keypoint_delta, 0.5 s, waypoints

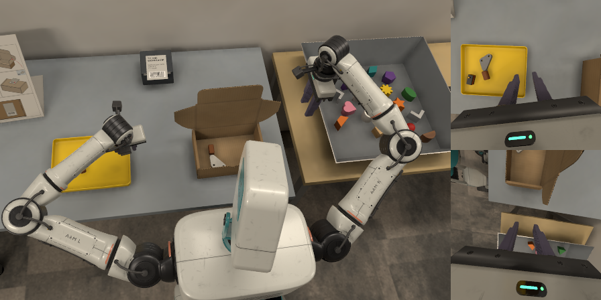R 339 1004 683, 0 100 0, -15 0 99, 40. L -233 1135 578, -9 96 28, 95 -1 32, 36. Base. Camera 1250, 7 89 46, 100 -8 0

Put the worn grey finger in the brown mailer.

R500500500500500500500500500 L347514484502506489495505469 B500500500
